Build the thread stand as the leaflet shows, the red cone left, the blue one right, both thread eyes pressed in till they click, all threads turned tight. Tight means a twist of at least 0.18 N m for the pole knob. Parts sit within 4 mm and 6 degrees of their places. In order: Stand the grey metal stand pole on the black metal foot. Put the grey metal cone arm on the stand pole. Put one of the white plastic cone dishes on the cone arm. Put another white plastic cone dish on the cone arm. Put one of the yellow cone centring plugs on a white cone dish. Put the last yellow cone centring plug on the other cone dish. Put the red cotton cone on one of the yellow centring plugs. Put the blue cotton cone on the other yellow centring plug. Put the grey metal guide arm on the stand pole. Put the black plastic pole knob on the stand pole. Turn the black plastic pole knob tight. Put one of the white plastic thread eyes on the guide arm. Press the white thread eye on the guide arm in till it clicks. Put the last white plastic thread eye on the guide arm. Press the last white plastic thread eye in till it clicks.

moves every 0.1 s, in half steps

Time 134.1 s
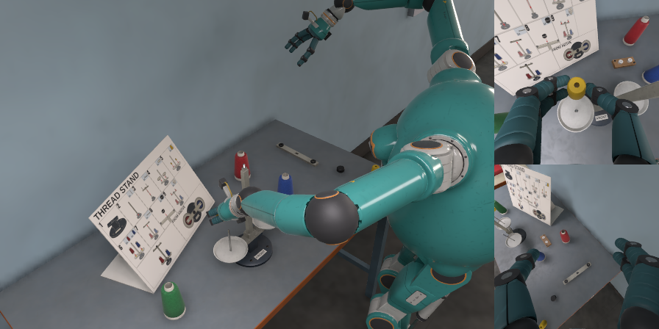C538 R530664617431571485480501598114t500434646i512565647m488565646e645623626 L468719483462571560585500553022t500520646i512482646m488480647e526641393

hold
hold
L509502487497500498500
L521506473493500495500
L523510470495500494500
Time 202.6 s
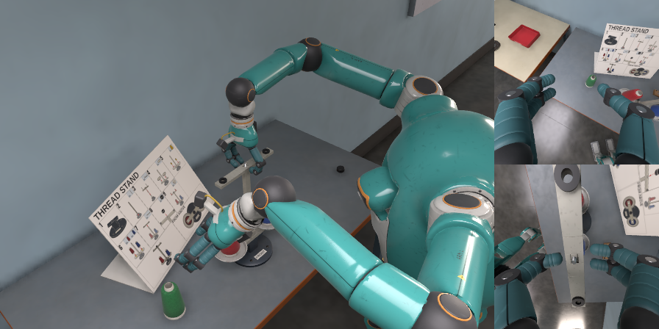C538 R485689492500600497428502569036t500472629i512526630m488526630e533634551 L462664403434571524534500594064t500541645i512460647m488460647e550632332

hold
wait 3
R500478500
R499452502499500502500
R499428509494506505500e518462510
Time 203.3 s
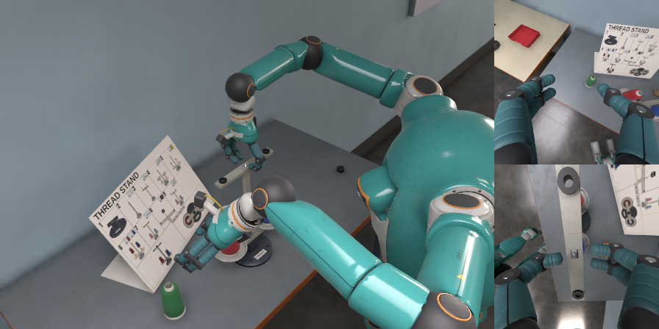C538 R485684492500600497428502569037t500472629i512526630m488526630e534632551 L462664403434571524534500594064t500541645i512460647m488460647e550632332

R502416521490514510500
R501418544485524519500
R499430568479532527500
R498448587478536531500
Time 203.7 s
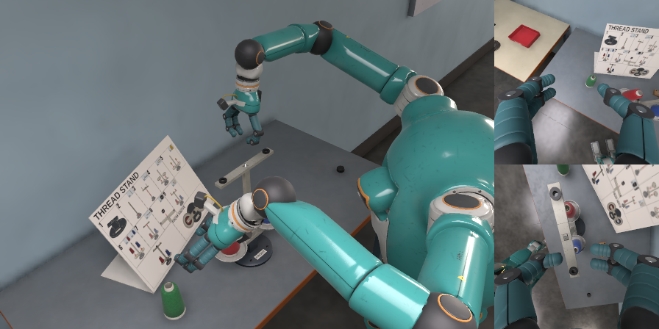C538 R485668501485598487440501580037t500472629i512526630m488526630e543625562 L462664402434571524534500594064t500541645i512460647m488460647e550632332

R498462594480538532500
R496474597484536533500
R498480598486536534500
R498488601488536535500e598508563
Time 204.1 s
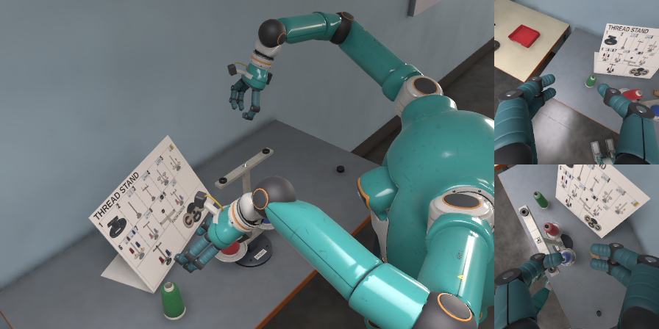C538 R483661521457589483464500593037t500472629i512526630m488526630e562627580 L462664403434571524534500594064t500541645i512460647m488460647e550632332

R498496601491536538500e596508552
R498504594495534535500e588512542
R497514585496530531500
R497514564498520520500
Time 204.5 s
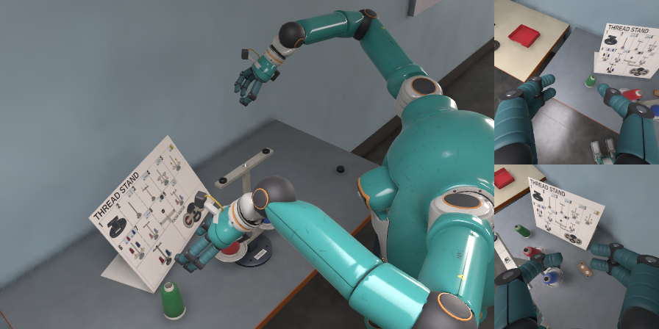C538 R482661542432573492489500599037t500472629i512526630m488526630e581629590 L462664403434571524534500594064t500541645i512460647m488460647e550632332

R499520540500508507500
R496512519
hold
R500502500
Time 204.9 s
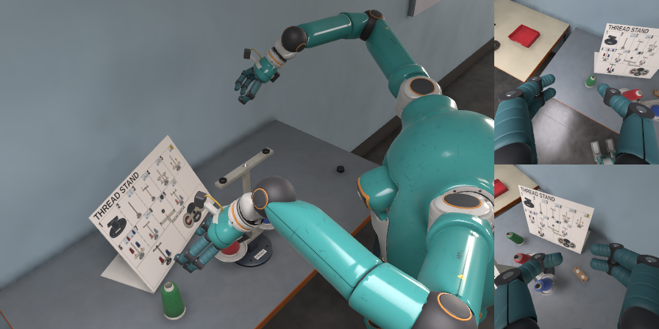C538 R481664547430571495492500600037t500472629i512526630m488526630e585631591 L462664403434571524534500594064t500541645i512460647m488460647e550632332

hold
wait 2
B500499498
B500497491
B499494480
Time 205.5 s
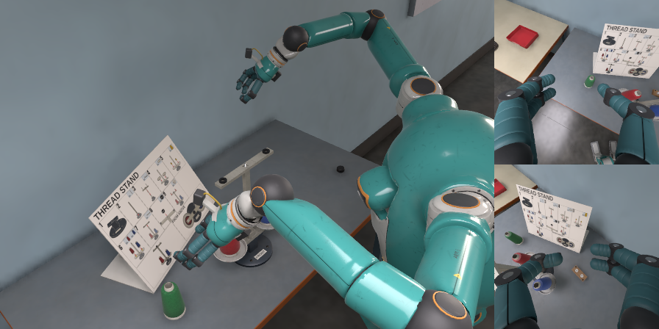C538 R483664550430571496494500600037t500472629i512526630m488526630e586631592 L461664406434571525535500594064t500541645i512460647m488460647e549632333

B498491470
B497489461
B497487452
B497484443
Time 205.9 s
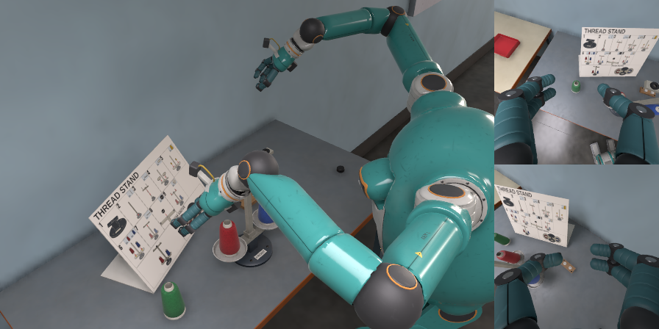C538 R498664570430571505507500600037t500472629i512526630m488526630e603631598 L458664429438571533547500588064t500541645i512460647m488460647e537632344

R500500500 B496482436
B495480431
B495479426
B495478423
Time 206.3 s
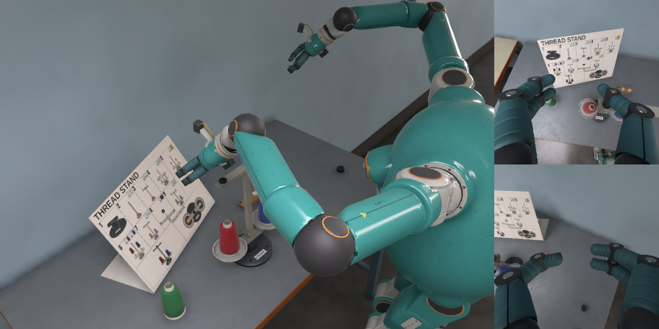C538 R528664598432571520528500596037t500472629i512526630m488526630e635631603 L459664470446571546565500576064t500541645i512460647m488460647e519632369

B495478420
B494478419
B494478420
B495478422
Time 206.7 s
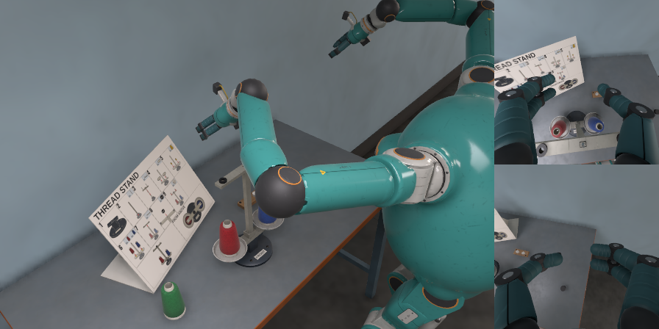C538 R568664622439571535550500587037t500472629i512526630m488526630e674631600 L470664513459571557581500559064t500541645i512460647m488460647e504632401

B495479425
B495480430
B496482435
B497484442
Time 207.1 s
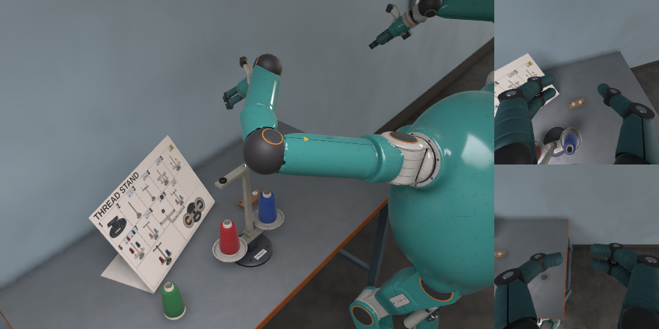C538 R607664634448571547567500574037t500472629i512526630m488526630e706631591 L488664548472571564591500541064t500541645i512460647m488460647e498632432

B497486450
B498488459
B498491469
B499494478
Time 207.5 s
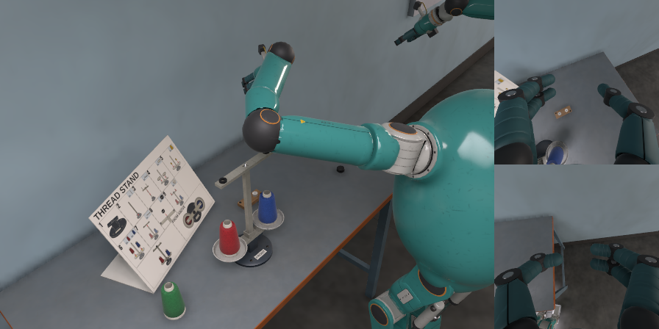C538 R628664637453571553575500566037t500472629i512526630m488526630e725631582 L501664565479571567595500530064t500541645i512460647m488460647e498632451

B499497488
hold
hold
hold
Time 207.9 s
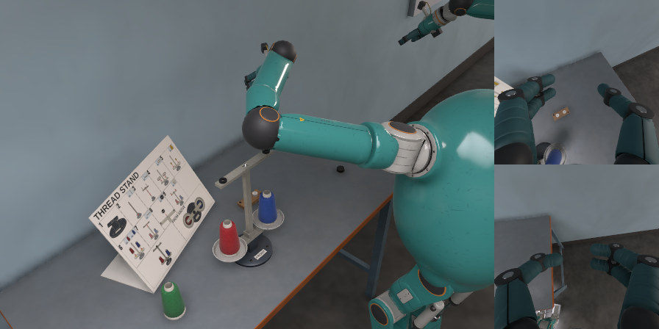C538 R630664637454571553576500565037t500472629i512526630m488526630e727631580 L502664567480571568596500529064t500541645i512460647m488460647e498632454

hold
hold
L520492506t500495500i500505500m500505500
L544484514498496499500
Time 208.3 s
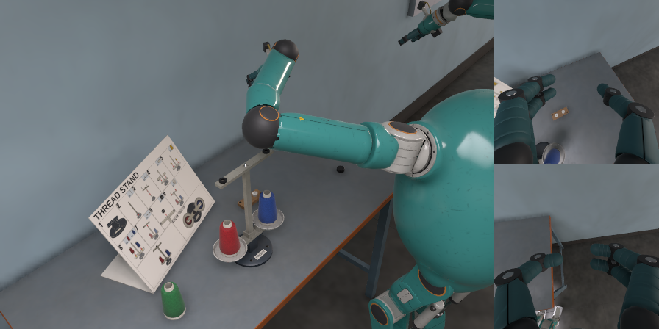C538 R630664637454571553576500565037t500472629i512526630m488526630e727631580 L505663568480571567596500529060t500539645i512462647m488462647e498632455

L571490525492488497500t500495500i500505500m500505500
L592502532485480494500t500495500i500505500m500505500
L600516535481476492500t500499500i500501500m500501500
L598524534482474490500t500496499i500504499m500504499e523486621
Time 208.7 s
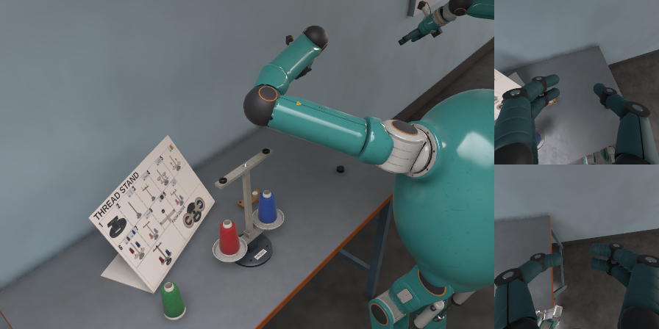C538 R631664637454571553576500565037t500472629i512526630m488526630e727631580 L524664574474579556590500543051t500535645i512466647m488466647e498630475

L595536532482474490500t500498500i500503500m500503500e533486618
L590542531482474490500t500496500i500504500m500504500e541492613
L588554532484474489500t500499500i500501500m500501500e545504607
L584558529486474488500t500495499i500504499m500504499
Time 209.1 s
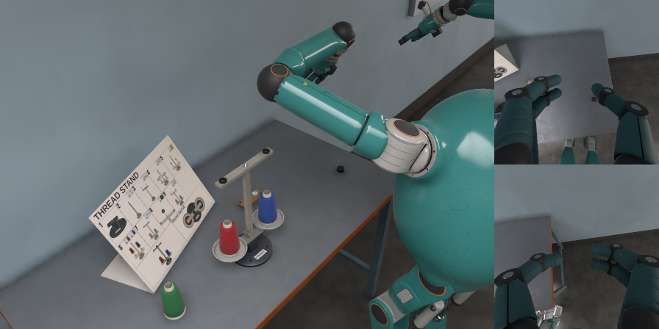C538 R631663637454571554576500565037t500472629i512526630m488526630e727630580 L543674580470587540580500560045t500531645i512469647m488469647e507628499

L575570525485474487500t500501500i500499500m500499500
L569578523485474487500i500499500m500499500
L563580522486476485500
L557584520487476484500
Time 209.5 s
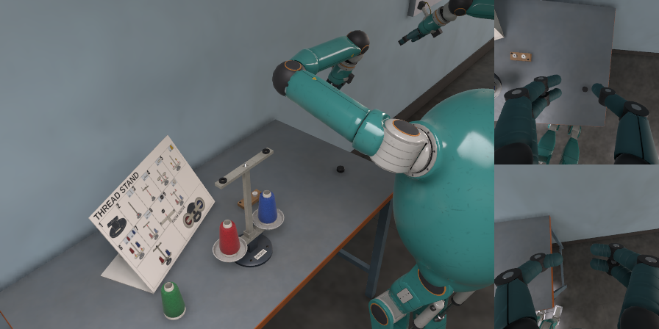C538 R631664637454571553576500565037t500472629i512526630m488526630e727630580 L558691584473593524567500574046t500532645i512469646m488469646e517635517

L551590518489474485500
L545594516489474485500
L537596513490474483500
L531598512490476483500
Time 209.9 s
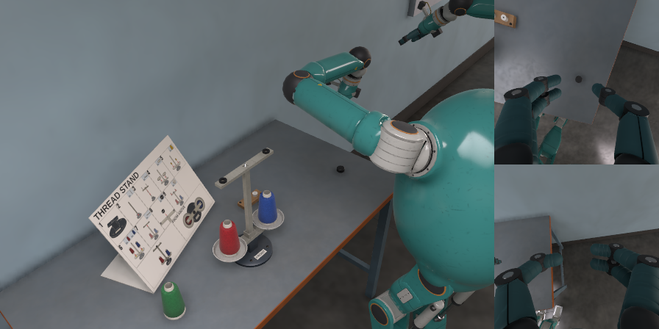C538 R631664637454571553576500565037t500472629i512526630m488526630e727630580 L567711587481598511551500586046t500532645i512469646m488469646e524647527

L525600510493476483500
L522602508493474483500
L515602506493474483500
L511602505495476482500
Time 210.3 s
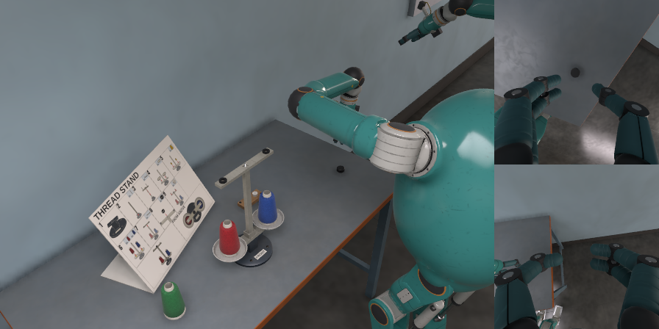C538 R631664637454571553576500565037t500472629i512526630m488526630e727630580 L572733589492600502534501594046t500532645i512469646m488469646e528662530

L508602503497480486500
L504596501498484489500
L503576499498490492500
L500554500
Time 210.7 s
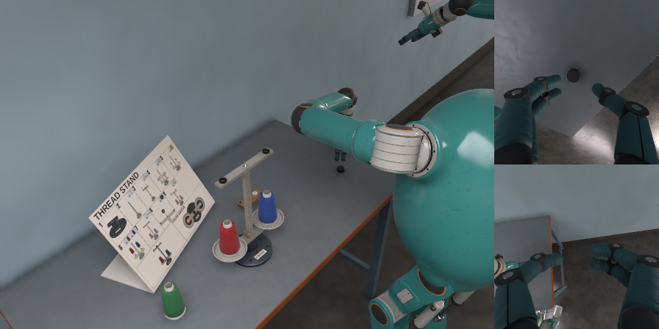C538 R631664637454571553576500565037t500472629i512526630m488526630e727630580 L573752589500600500524500597046t500532645i512469646m488469646e530674529

L500528500
hold
hold
hold
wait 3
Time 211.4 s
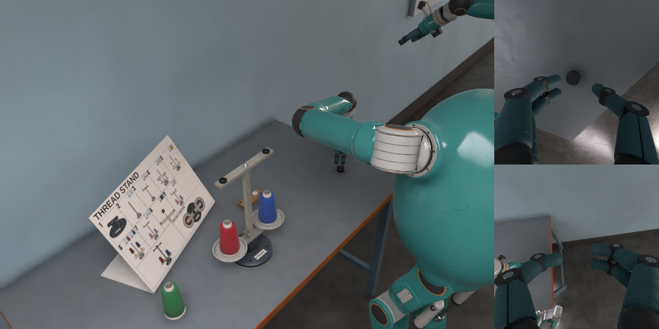C538 R631664637454571553576500565037t500472629i512526630m488526630e727630580 L573754589500600500524500597046t500532645i512469646m488469646e531676529

L505522493
L506544487
L505554489
L503550495
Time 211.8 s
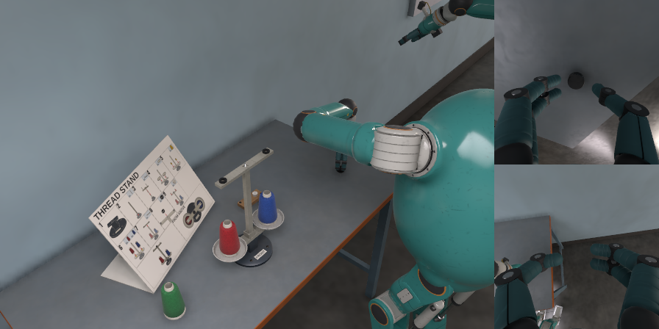C538 R631664637454571553576500565037t500472629i512526630m488526630e727630580 L574761587500600500524500597046t500532645i512469646m488469646e532681528

L501536498
L500522500
L500516500
L501516498
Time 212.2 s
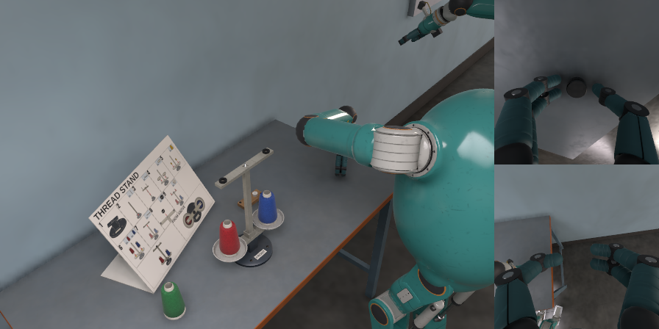C538 R631664637454571553576500565037t500472629i512526630m488526630e727630580 L574767587500600500524500597046t500532645i512469646m488469646e534684528

hold
Li500500501
hold
Lt500496499i500503500m500503500
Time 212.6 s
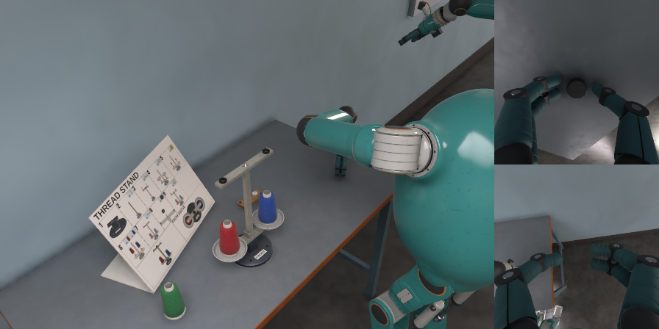C538 R631664637454571553576500565037t500472629i512526630m488526630e727630580 L574767587500600500524500597046t500532645i512469646m488469646e534684528

Lt500491499i500506500m500506500
Lt500489498i500508499m500508499
L500510500t500493499
Lt500499500i500504500m500503500
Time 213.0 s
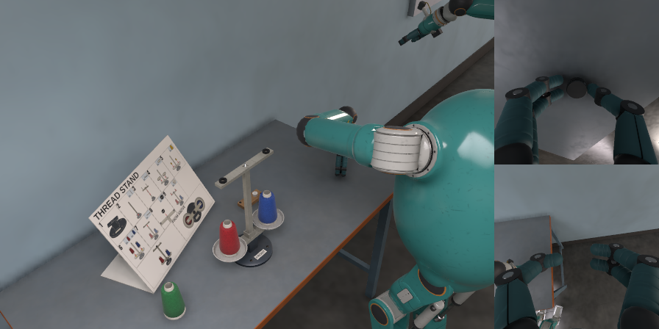C538 R631664637454571553576500565037t500472629i512526630m488526630e727630580 L574767587500600499524501597032t500523643i512474645m488474645e534684528

Lt500504501i500500501m500499501
L499506502i500498501
L499498502t500504501
L500492500t500499502i500502502m500501502
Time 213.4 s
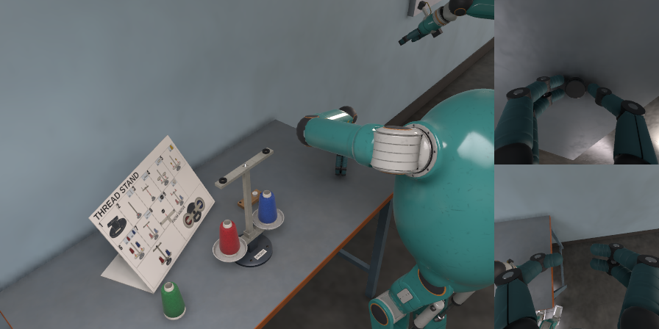C538 R631664637454571553576500565037t500472629i512526630m488526630e727630580 L574767587500600500524500597034t500525644i512474645m488474645e534684528

L500490500t500491501i500510501m500510501
Lt500490501
L500498500t500495499i500504499m500504499
Lt500485494i500511496m500511496
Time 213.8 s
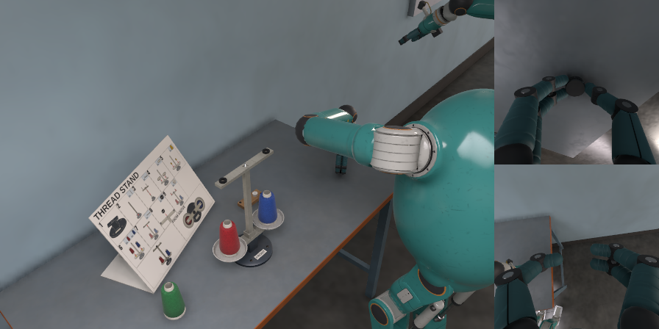C538 R631664637454571554576500565037t500472629i512526630m488526630e727630580 L574766587500600500524500597023t500520646i512480647m488480647e533683528

Lt500475487i500519492m500518492
Lt500473485i500522491m500521491
Lt500474486i500522491m500522491
Lt500475487
